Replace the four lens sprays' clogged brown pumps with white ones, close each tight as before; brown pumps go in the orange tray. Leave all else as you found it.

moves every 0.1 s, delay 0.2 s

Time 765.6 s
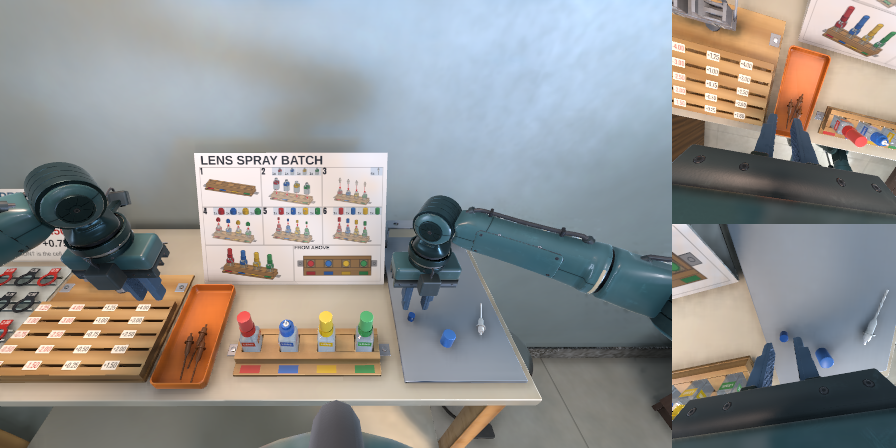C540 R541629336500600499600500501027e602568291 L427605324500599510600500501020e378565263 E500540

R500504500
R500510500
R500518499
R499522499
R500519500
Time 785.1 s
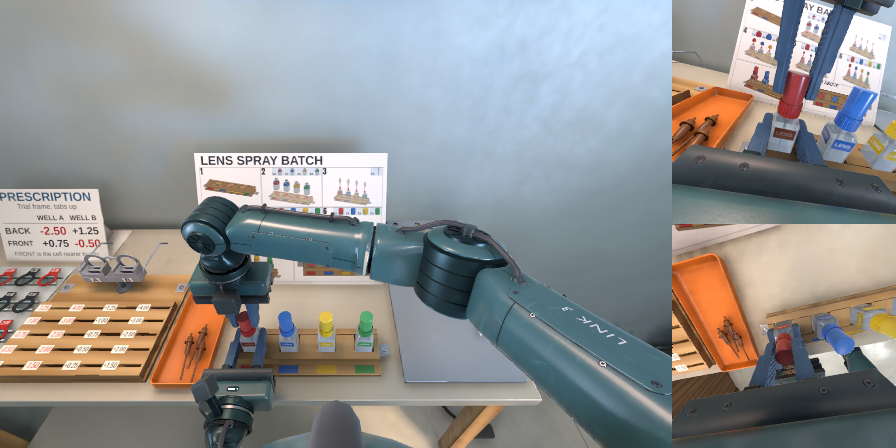C540 R463618320500600500600500502022e537563302 L464630322499508600600500501031e396597253 E500540

hold
R500495500
R500487500
R500475500
R501466501
R507466503
R515472505
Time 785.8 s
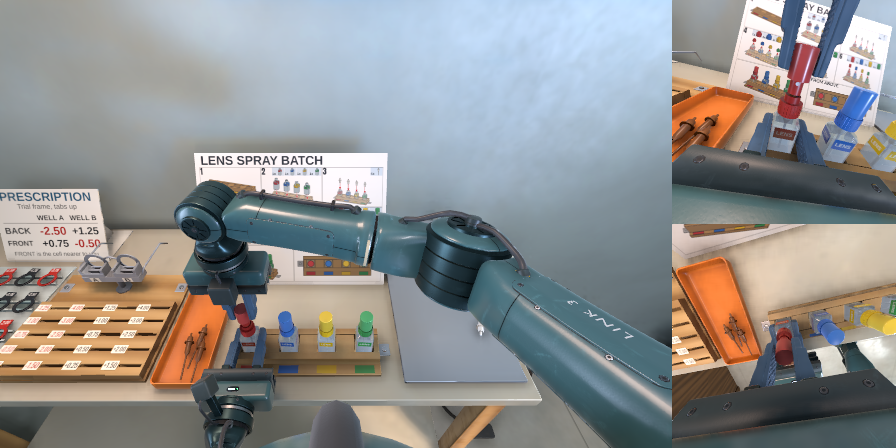C540 R463606320500600500600500502022e537559303 L464630322499508600600500501031e396597253 E500540

R529482510
R542493515e538497509
R551498518e548500507
R555500520e549500504
R557500520
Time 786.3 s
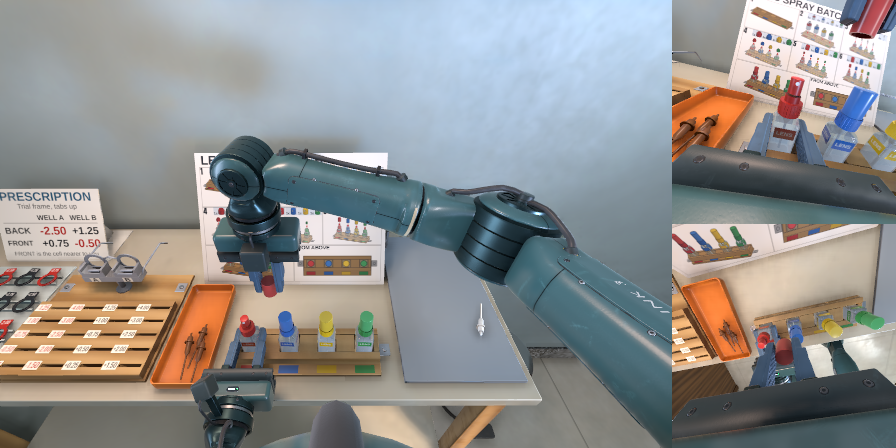C540 R484599327500600500600500502022e554556307 L464630322499508600600500501031e396597253 E500540

R558500520
R557500520
R557500521
R558502521
R556504520
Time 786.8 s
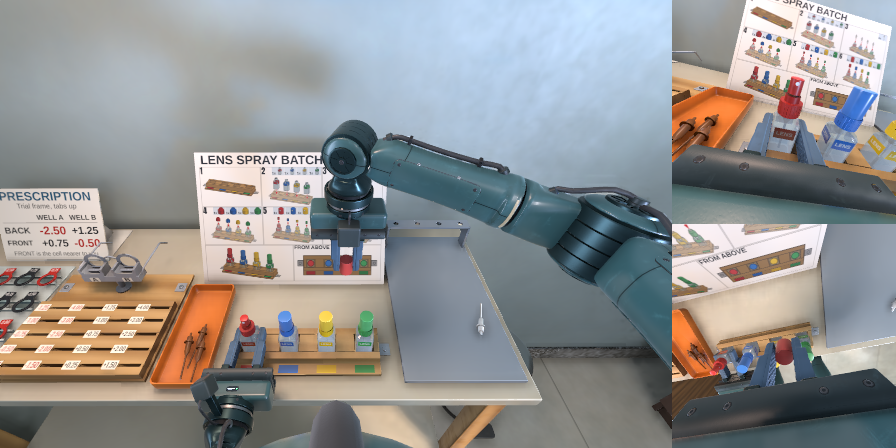C540 R513599338500600500600500502022e581556305 L464630322499508600600500501031e396597253 E500540

R551512518e532500487
R544523515e526504487
R531538511e516512489
R518549507
R508554503
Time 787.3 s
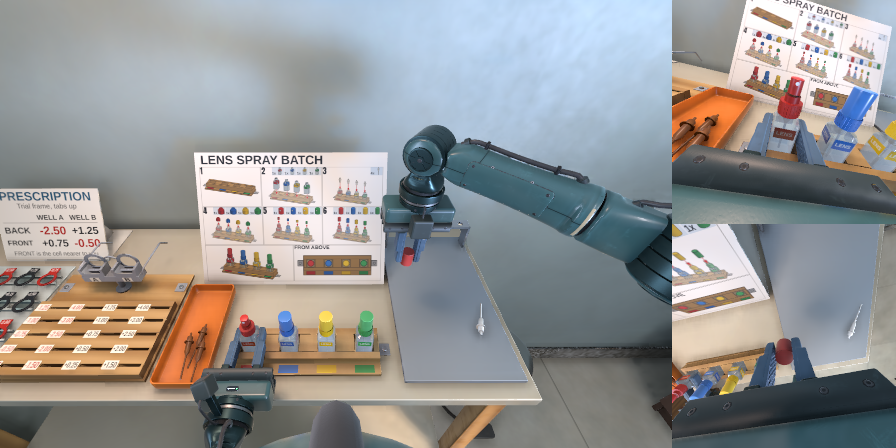C540 R538609347500600499600500502022e596559298 L464630323499508600600500501031e396597253 E500540

R503553501
R500543500
R500531499
R500519499
R500511500
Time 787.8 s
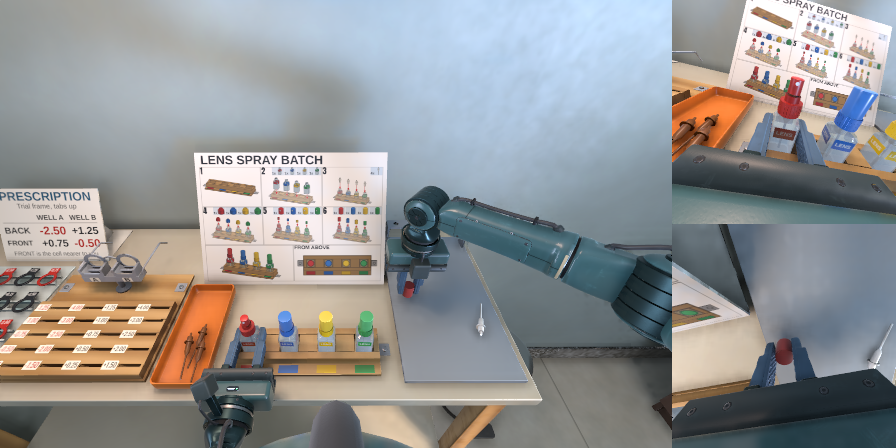C540 R541635348500600500600500502022e595569295 L464630322499508600600500501031e396597253 E500540

R500505500
hold
hold
R500501500500500500511
hold
hold
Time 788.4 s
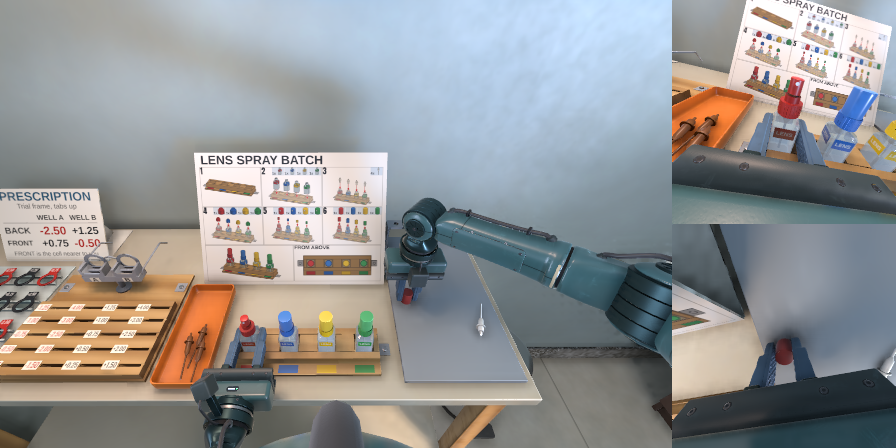C540 R541637348500600500600500502023e594571295 L464630322499508600600500501031e396597253 E500540

hold
R499496500
R499490500
R500479501
R501466500e507483503
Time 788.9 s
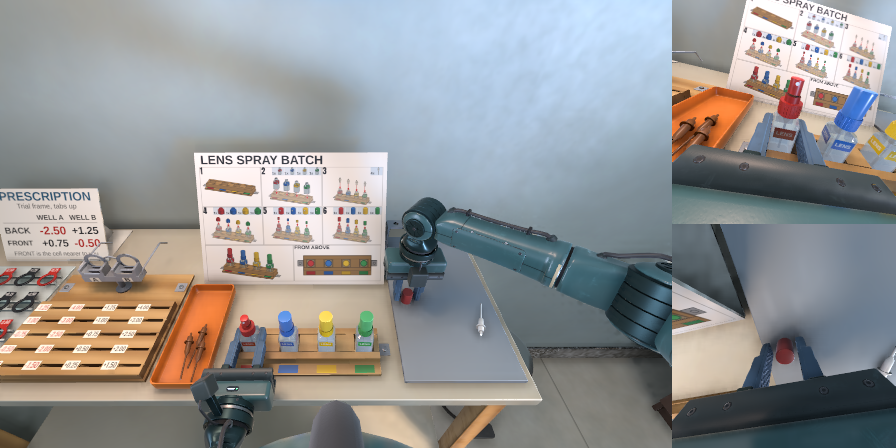C540 R540636348500600500600500502033e594570295 L464630322499508600600500501031e396597253 E500540

R498454499e507479504
R494447498e503477506
R485449495499500500494
R474458491
R461472486
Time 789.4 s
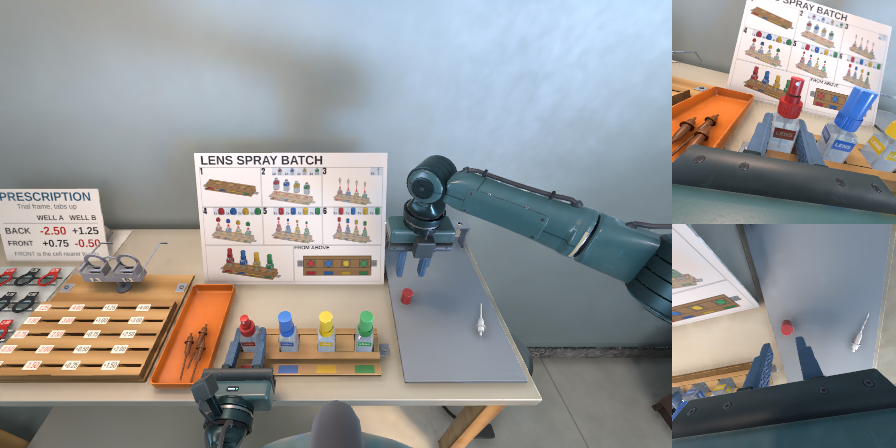C540 R536609346500600500600500502027e596560298 L464630323499508600600500501031e396597253 E500540

R451486483
R444495481
R442499479
R442500479e458500510
R443501480e456498508
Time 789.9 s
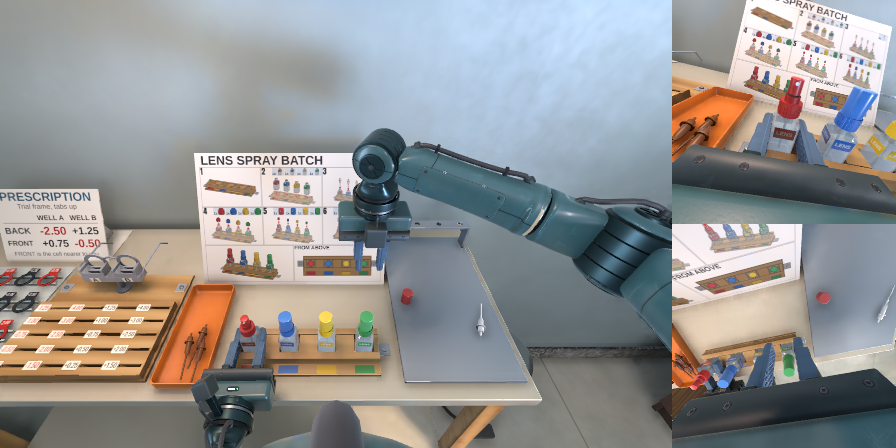C540 R510603337500600500600500502027e578559305 L464630322499508600600500501031e396597253 E500540

R443500480
R443500480
R444500480
R446500481
R454504484
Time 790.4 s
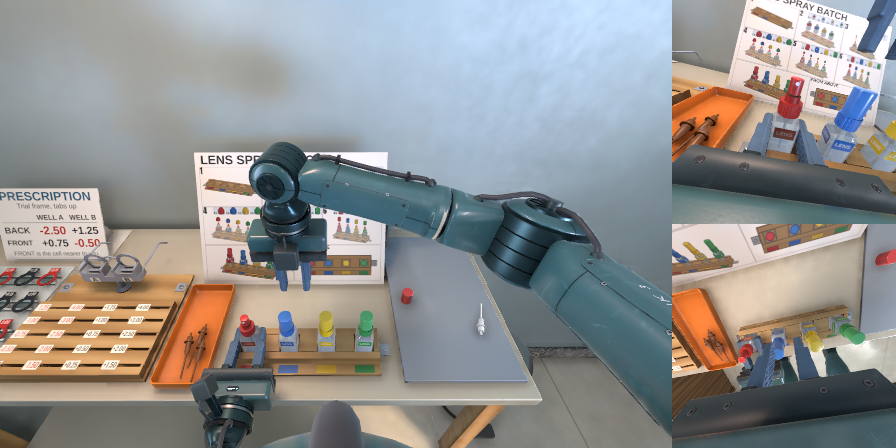C540 R476603324500600499600500502027e552558307 L464630322499508600600500501031e396597253 E500540

R468512488
R481521493
R492528497
R498527499e499509497
R500519500
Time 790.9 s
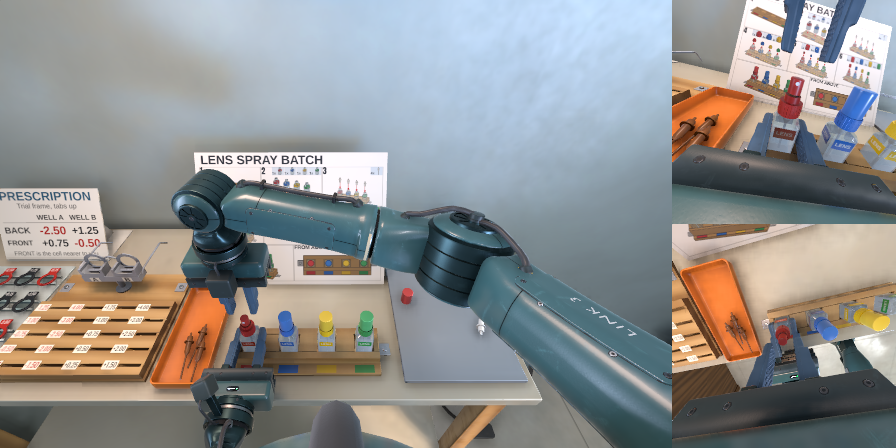C540 R463611320500600500600500502027e537561303 L464630322499508600600500501031e396597253 E500540

R500510500500500500480
hold
hold
hold
hold
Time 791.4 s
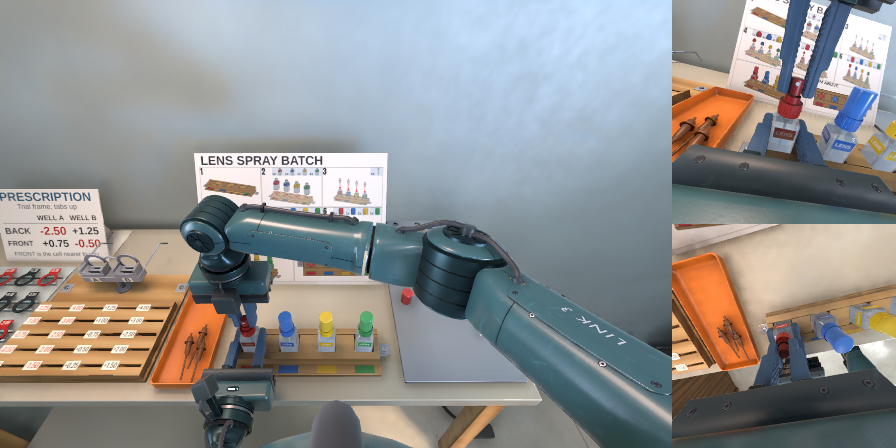C540 R463617320500600500600500502013e537563302 L464630322499508600600500501031e396597253 E500540

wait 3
R500493500
R500485500
R502475501
R506470501
R517475503
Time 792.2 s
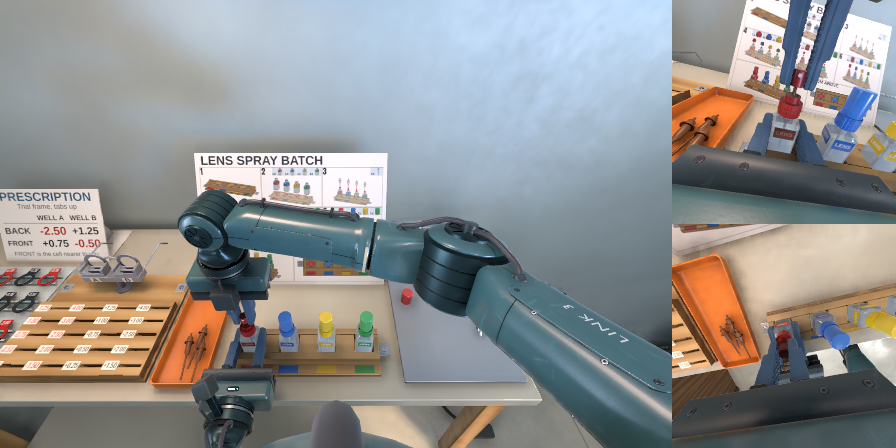C540 R463611320500600500600500502013e537561303 L464630322499508600600500501031e396597253 E500540

R529484506
R544493509
R555498511e553501507
R560500512
R561500512
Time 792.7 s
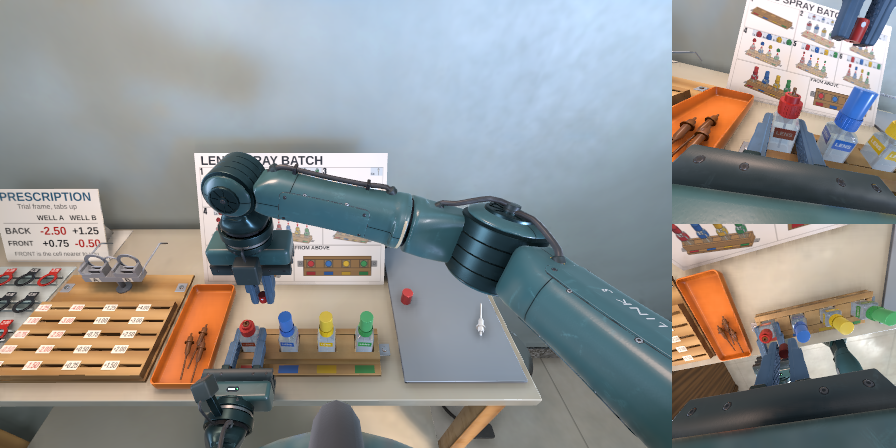C540 R479603323500600500600500501013e556559307 L464630322499508600600500501031e396597253 E500540

R561501512
R562501512500500500500
R561501511
R559502511e546496484
R556509511e542496482
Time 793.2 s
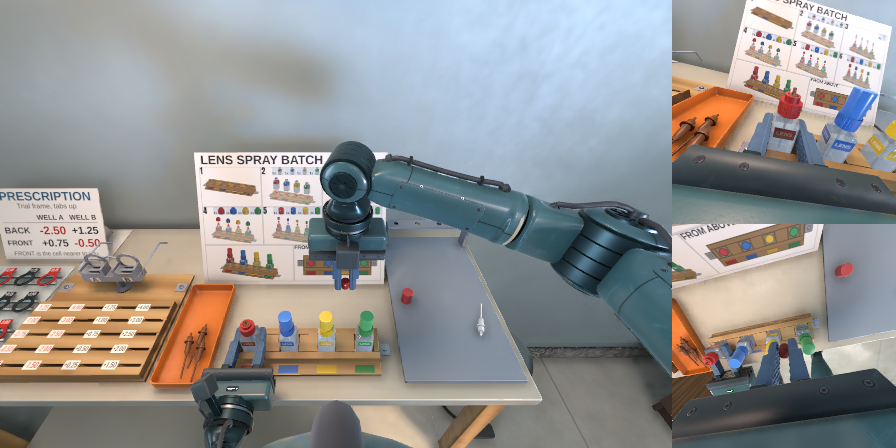C540 R513603330499600500600501501013e586560302 L464630322499508600600500501031e396597253 E500540

R550518510
R538533507
R525545505
R511551503
R503552501
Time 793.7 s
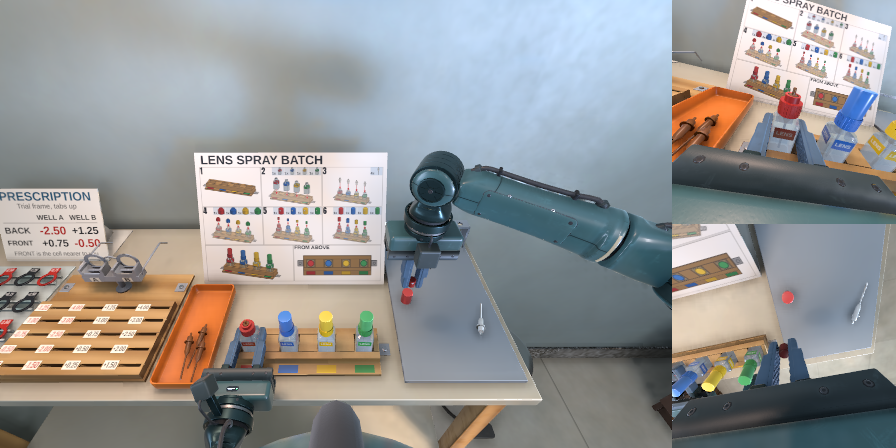C540 R539614335500600499600500502013e603563292 L464630323499508600600500501031e396597253 E500540

R500543500
R500532500
R500521500
R500513499
R500506500
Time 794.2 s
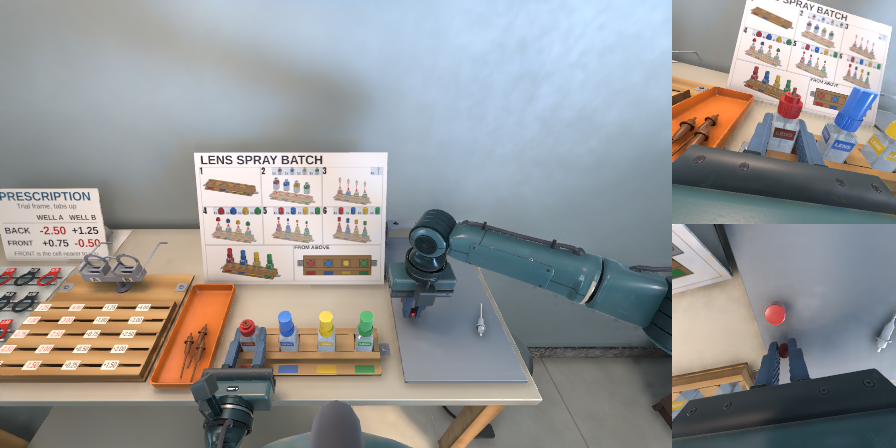C540 R541637335500600499600500502013e601572290 L464630322499508600600500501031e396597253 E500540

R500502500
hold
hold
R500500500
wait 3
R500500500500500500511
hold
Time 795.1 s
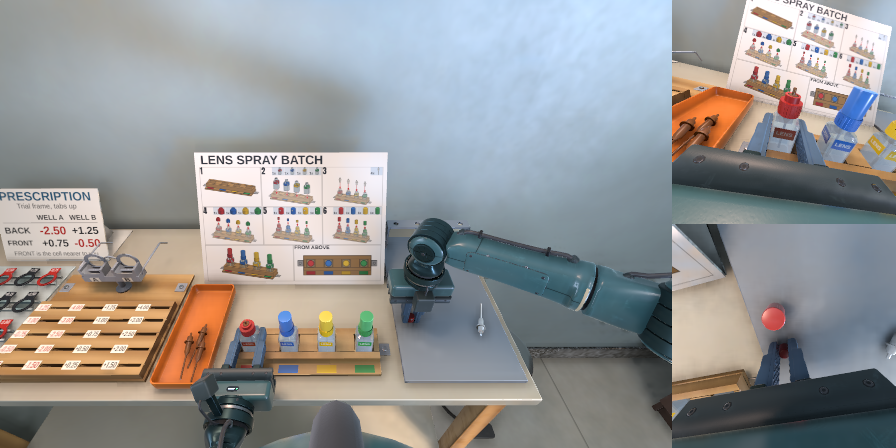C540 R541639335500600500600500502013e601573290 L464630322499508600600500501031e396597253 E500540

hold
hold
R500498500
R500492500
R500481500500501500500
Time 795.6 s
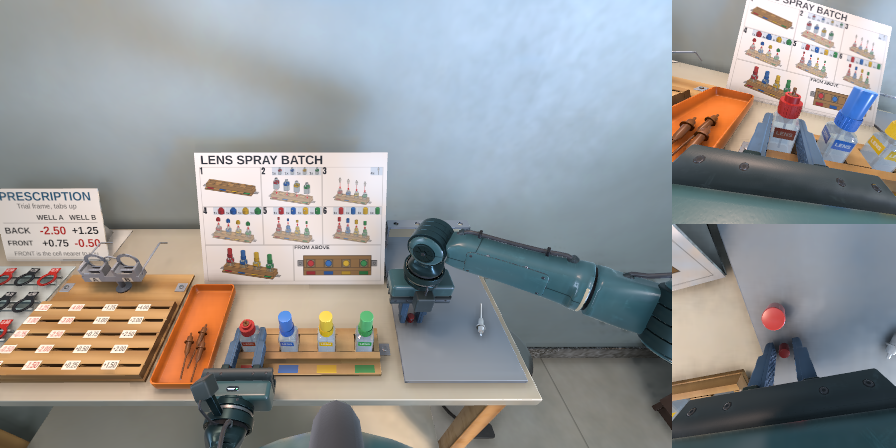C540 R541638335500600500600500502024e601573290 L464630322499508600600500501031e396597253 E500540

R500467500500503500500
R498453500500506500500
R494445499500512500500
R487444498500518500514
R474455495499521499500e484484516
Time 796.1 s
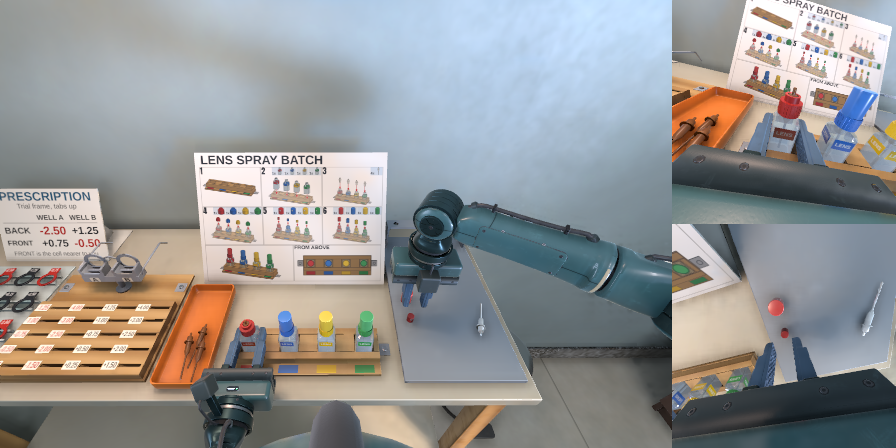C540 R540618335500600500600500491024e603566292 L464630322499508600600500501031e396597253 E500540

R461469493499522499500
R448483490500522499500
R440493488500522500500
R437498488500521500500e450500517
R437500488500520500500e449490516
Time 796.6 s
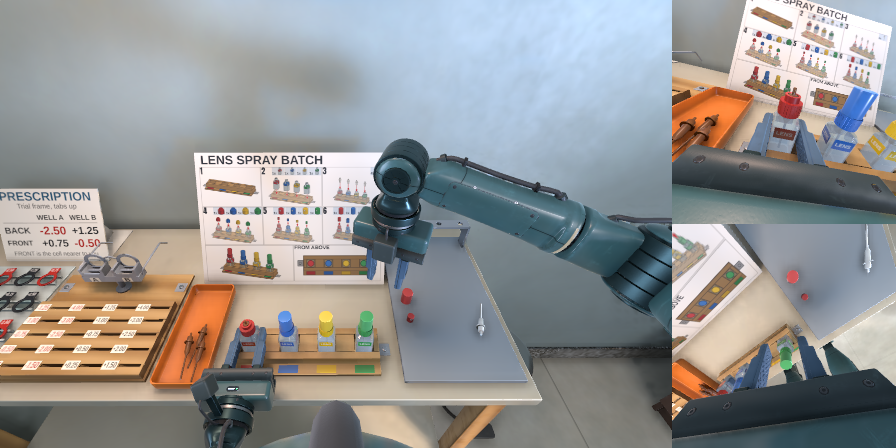C540 R516603331500600500587500451038e586562302 L464630322499508600600500501031e396597253 E500540

R438500488500520500500e447492511
R437501487500520500500e444499505
R436501487500520500500e441500500
R440501489500519500500e444500495
R449503491500518500500e452499492
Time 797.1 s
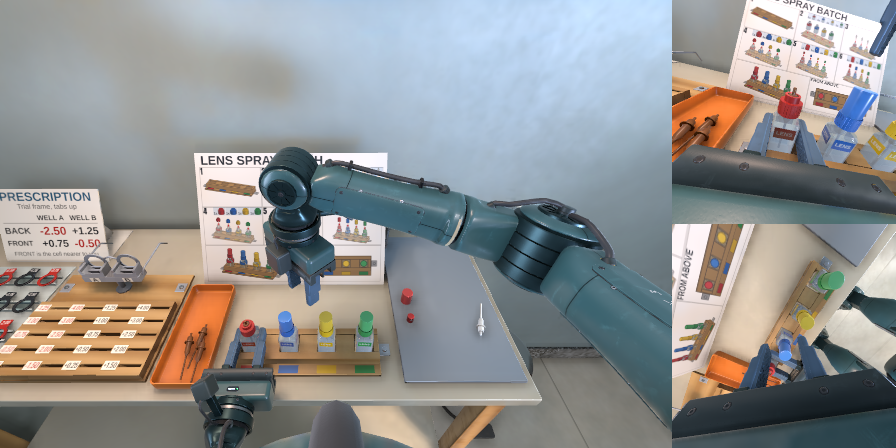C540 R481603323501600500563499422038e555560307 L464630322499508600600500501031e396597253 E500540

R462510493501517501500e465501492
R476523495501514501500
R488534498500512500500
R496538500500512500500
R500533500500509501500
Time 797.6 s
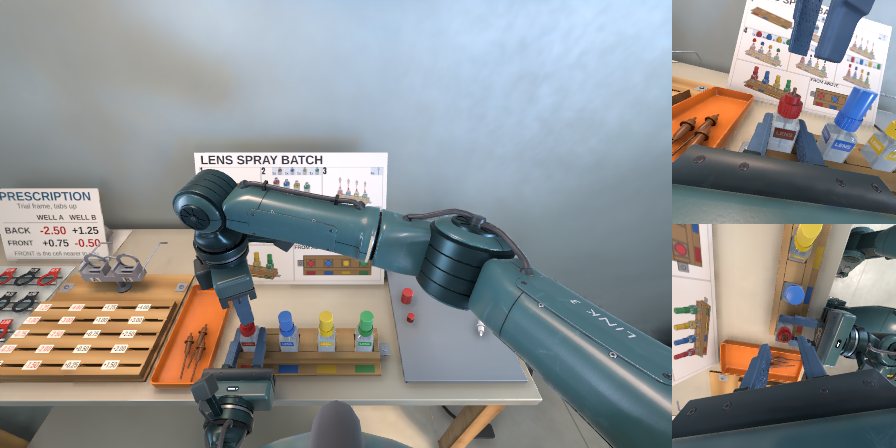C540 R463614320501600499535499406038e537563302 L464630322499508600600500501031e396597253 E500540

R501524500500505501500
R500513501501502500478
R500505500
hold
hold
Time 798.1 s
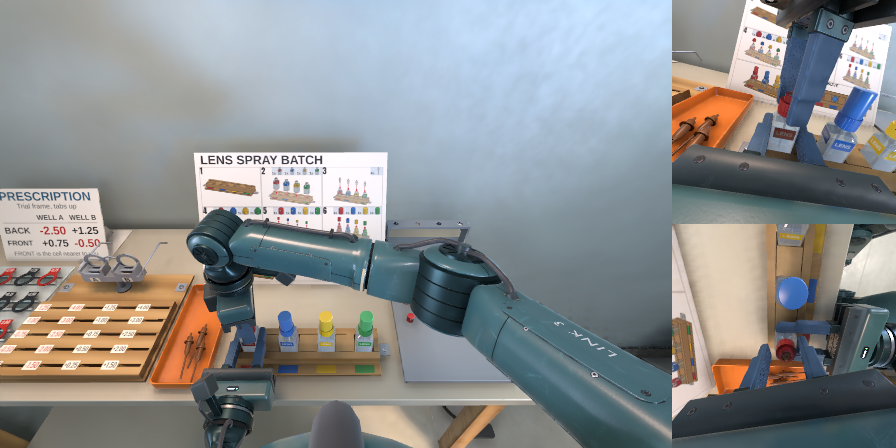C540 R463623320500600500528500404029e536569300 L464630322499508600600500501031e396597253 E500540

hold
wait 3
R500500501500477501500
R500499501500454501500
R500499501500447501500
R500499501500447501500
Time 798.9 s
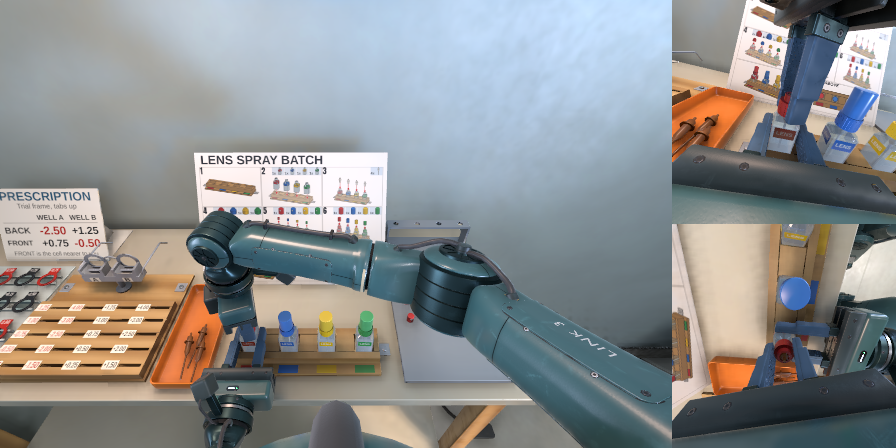C540 R463623319500600500550500414024e537568300 L464630323498508600600500502031e396597253 E500540

R500499501500447501500
R500499501499447501500
R500499500499446501500e501491503
R500499500500447502500
R500499500500447502500
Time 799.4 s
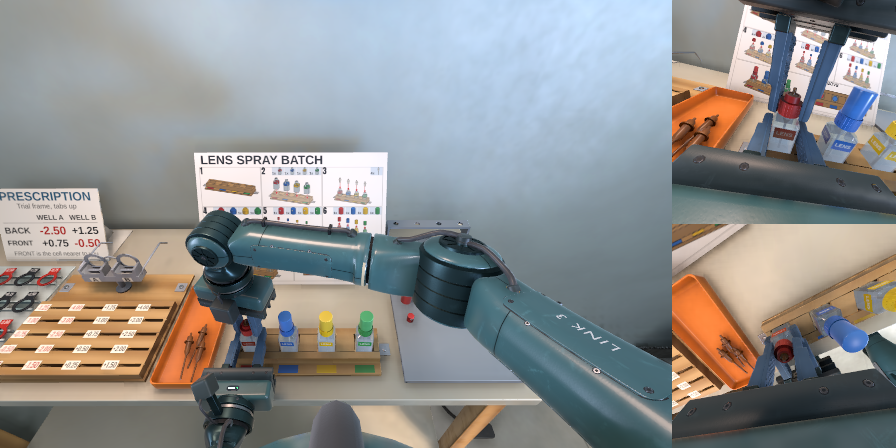C540 R463623320501600500600499508024e536564302 L464630323499509600600500501031e396597253 E500540

R500499500499447501500
R500499501499446501500e500492502
R500499501500446501500
R500499500500447502500
R500499501499447502500
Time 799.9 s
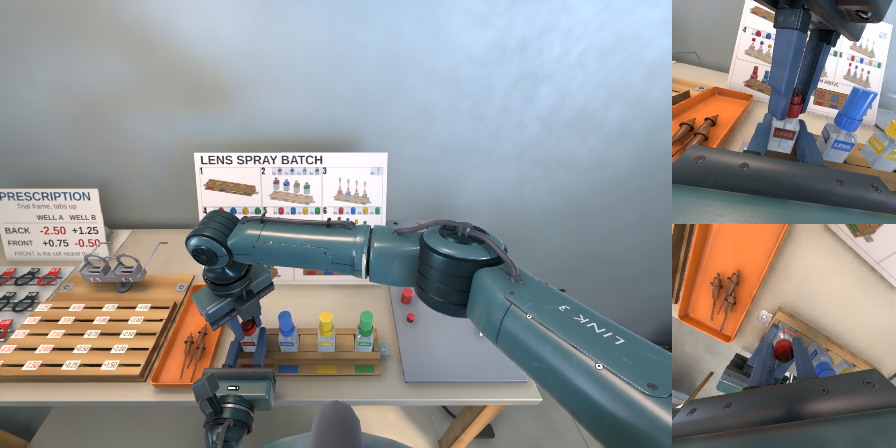C540 R463623320500600500554500584024e536561302 L465630323499509600600501501031e396597253 E500540

R501499501499447501500e500494502
R501499501500447501500
R501499501500447501500
R501499501500447501500
R500499501500447501500e500494501
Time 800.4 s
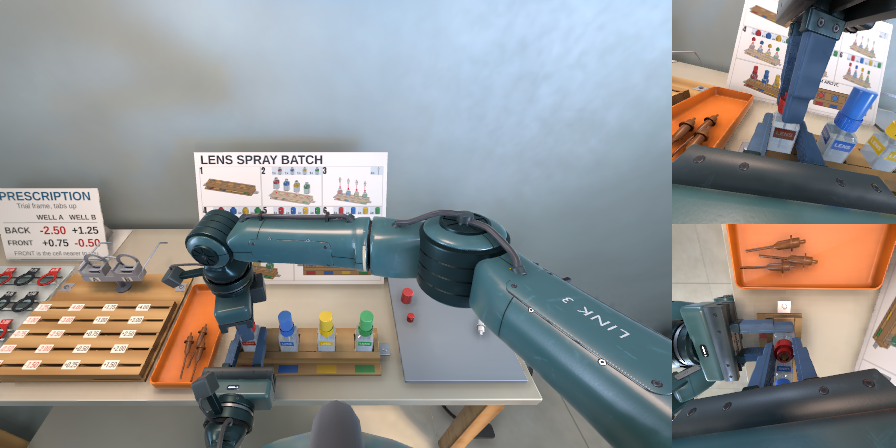C540 R463623319500600500457500590024e537559303 L465629323499509600600500501031e396597253 E500540

R500499502500447501500
R500499502500446501500
R500499502500449501500
R500499502500459501500e500495501
R500499502500470501510
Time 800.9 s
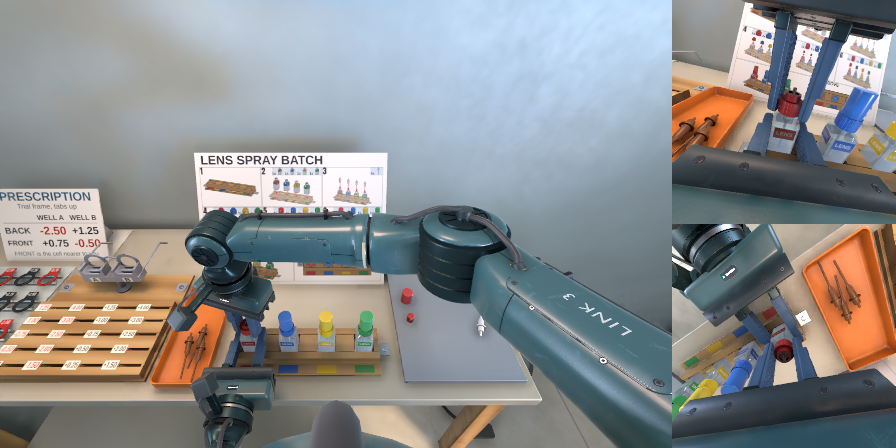C540 R463623319500600500401500510024e536558303 L464630323499509600600500501031e396597253 E500540

R500499502500483501509
hold
hold
R500500499500504500500
R500500499500523499500
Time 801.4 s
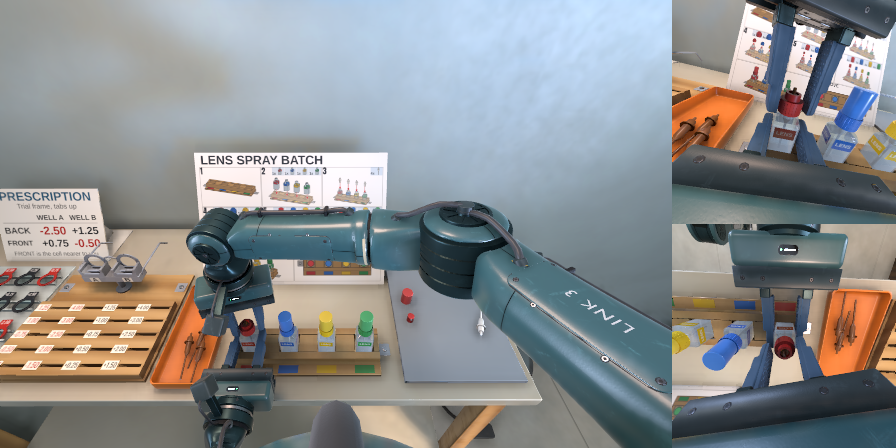C540 R463623320500600500404500472033e537556304 L464630322499508600600500501031e396597253 E500540

R500500500500543499500
R500500500500552499500e499501500
R500501500500554499500
R500500500500553499500
R500500500500553499500
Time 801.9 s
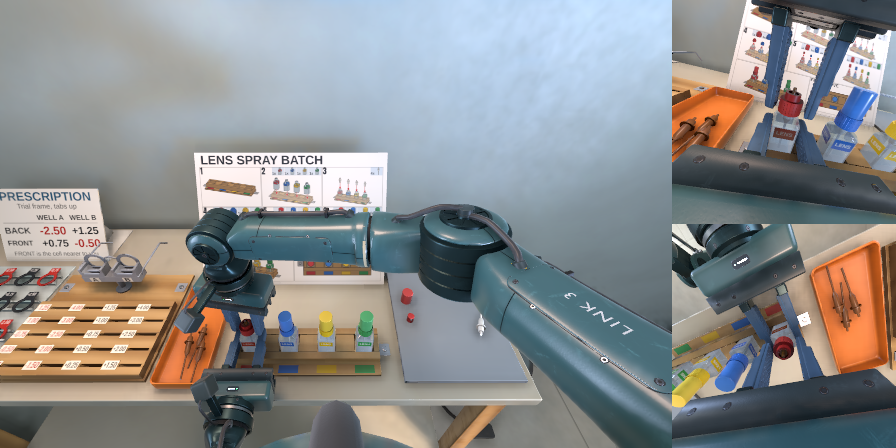C540 R463622320500600500407500536033e536557303 L464630322499508600600500501031e396597253 E500540

R500500500500554499500
R500500500500553499500e499501500
R500501500500553499500
R500500500500554499500
R500500500500553499500
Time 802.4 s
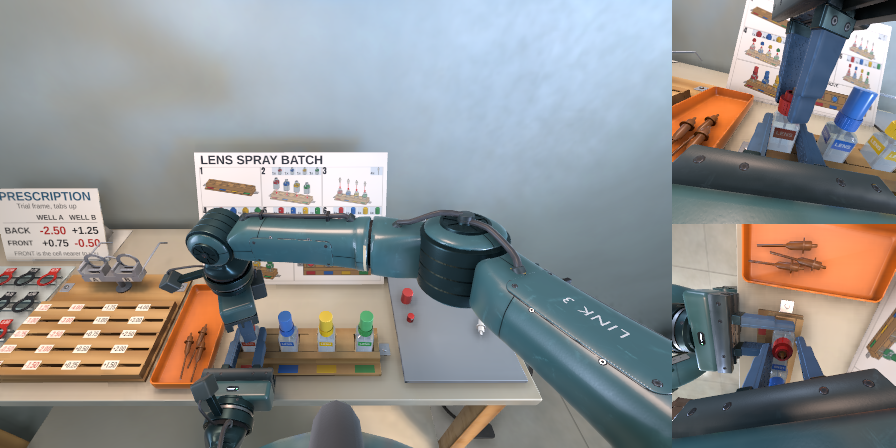C540 R463622320500600500482500598033e537559303 L464629322499508600600500501031e396597253 E500540

R500500500500553499500
R500500500500553499500e500503499
R500500500500553499500
R500500500500553499500
R500501500500553499500
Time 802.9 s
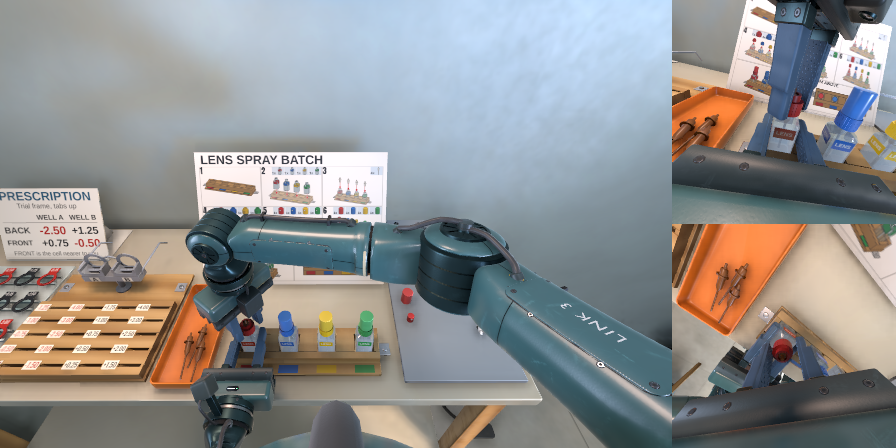C540 R463622320500600500581500559033e537562302 L464630323499508600600500501031e396597253 E500540

R500500500500553499500e500503499
R500500500500554499500
R500500500500554499500
R500501500500553499500
R500500500501553499500
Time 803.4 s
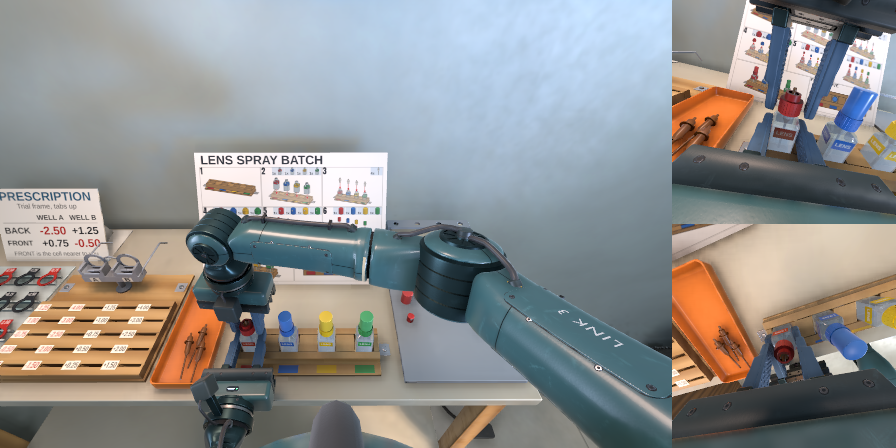C540 R463623320500600500596500471033e537566301 L464630322499508600600500501031e396597253 E500540

R500500500501552499500e500505498
R500500500500542499500
R500500500500530500500
R500500500500516500500
R500500500500505500500
